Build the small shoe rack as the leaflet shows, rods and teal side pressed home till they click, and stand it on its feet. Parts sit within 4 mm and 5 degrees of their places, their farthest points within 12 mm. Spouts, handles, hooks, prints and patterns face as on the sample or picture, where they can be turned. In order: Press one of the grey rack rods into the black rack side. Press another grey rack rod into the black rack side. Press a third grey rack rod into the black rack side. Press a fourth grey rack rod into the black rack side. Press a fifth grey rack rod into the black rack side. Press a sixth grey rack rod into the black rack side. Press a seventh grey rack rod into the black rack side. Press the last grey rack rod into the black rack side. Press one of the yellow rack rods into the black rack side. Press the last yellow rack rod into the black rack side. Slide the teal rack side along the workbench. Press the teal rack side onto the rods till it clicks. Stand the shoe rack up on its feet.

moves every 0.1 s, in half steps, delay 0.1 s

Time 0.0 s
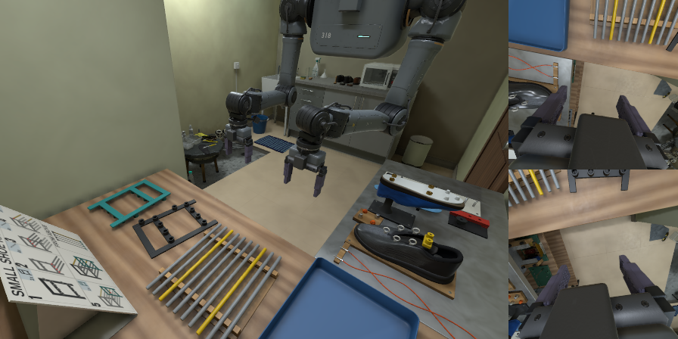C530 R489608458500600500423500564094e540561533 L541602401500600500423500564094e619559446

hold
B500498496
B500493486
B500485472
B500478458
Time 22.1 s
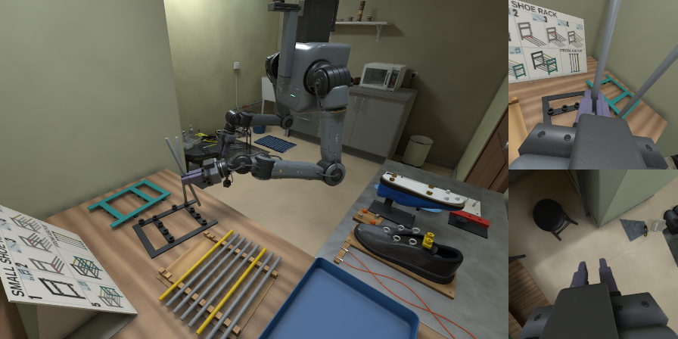C530 R461651552472596490449494586024e552615604 L441613425404522483481492598010e581616451

L497500542486520527500
L496512534489516522500
L493518524493512517500
L492518514496508509500
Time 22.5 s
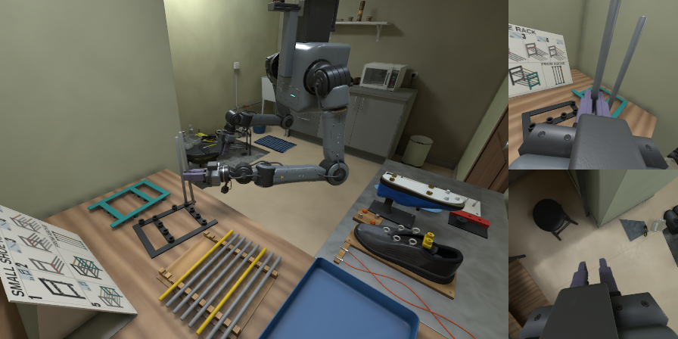C530 R461651552472596491449494586024e552615604 L440614433400502495495498600010e584616451

L494514505
hold
hold
hold
L501508498
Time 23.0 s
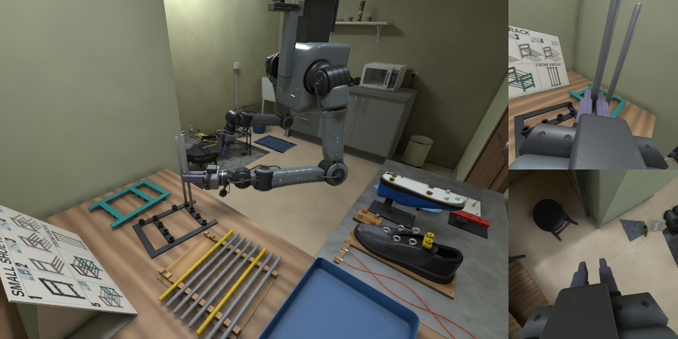C530 R461651552472596491449494586024e552615604 L439616434400500497497499600010e583616451

L501516498
L500522500
L500528500
L503530500
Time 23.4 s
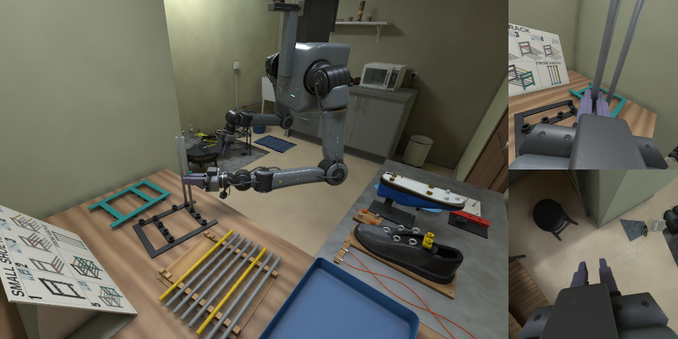C530 R461651552472596491449494586024e552615604 L439620434400500497497499600010e583616451

L506528502
L505524503
L507528505
L508526503
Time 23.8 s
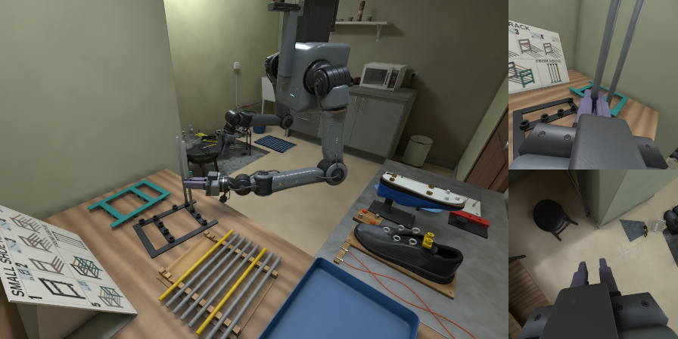C530 R460651552472596490449494586024e552615604 L439623434400498497497500600011e583616452

L507522505
hold
hold
L502510501501500496510
L500502500501500496516
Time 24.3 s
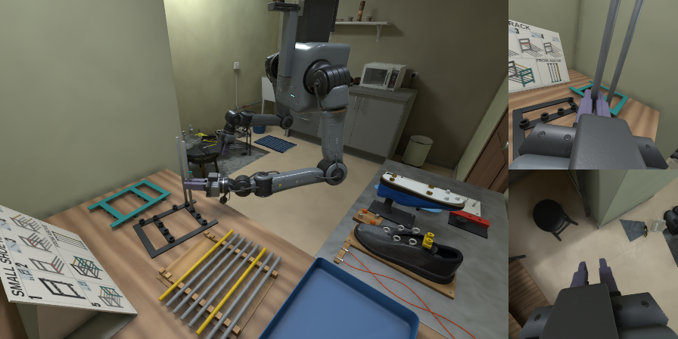C530 R460651552472596490449494586024e552615604 L439624434400498497497500600010e583616452

L498500499
hold
hold
L500500500
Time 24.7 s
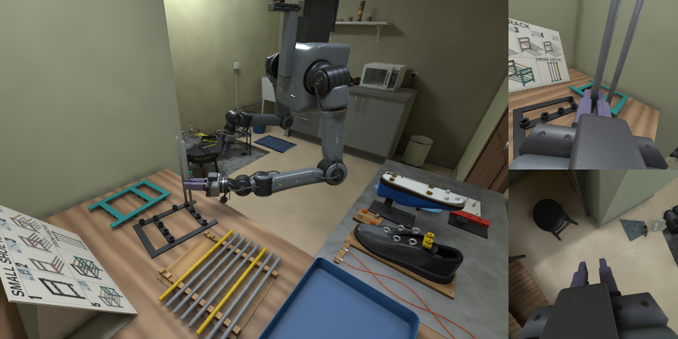C530 R461651552472596491449494586024e552615604 L439624434400499497497500600020e583616452

hold
L503500500
L512498501
L524496500
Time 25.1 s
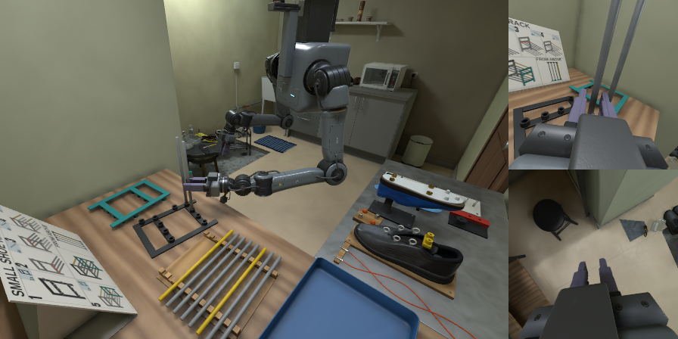C530 R460651552472596491449494586024e552615604 L440624434400499497497500600026e583616452

L540496496500498497500
L550496492502496494500
L544500480507492487500
L530510468508488481500
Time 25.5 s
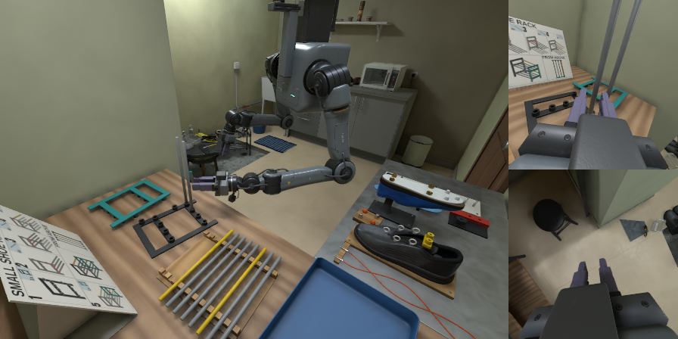C530 R461651552472596490449494586024e552615604 L449624433400504495495498600026e591615453

L517516458511484478500
L511518454513480475492
L508520454513480472500
L508522454511482474500
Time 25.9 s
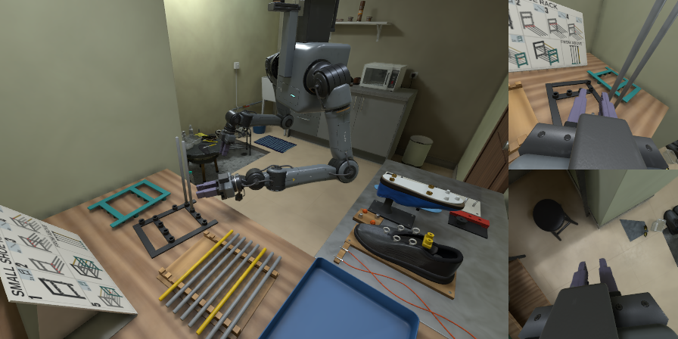C530 R461651552472596490449494586024e552615604 L453627423404522483481492598026e594614453

L507520453513482475500
L507522453514480473500
L508520454513480472500
L510520455513482472500
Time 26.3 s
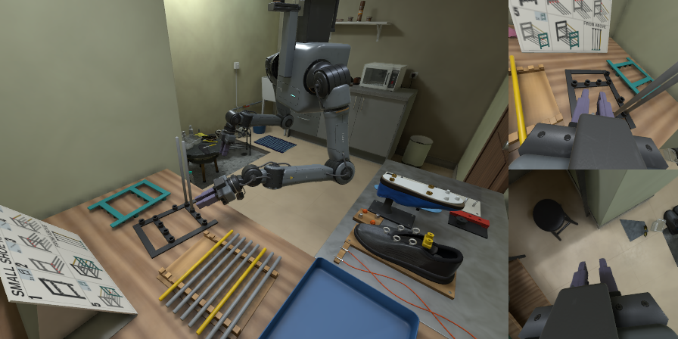C530 R461651552472596491449494586024e552615604 L455632413414543473465487593018e590615452

L509520453514482473500
L511520451514482473500
L514520453515482472500
L514520453515482472500
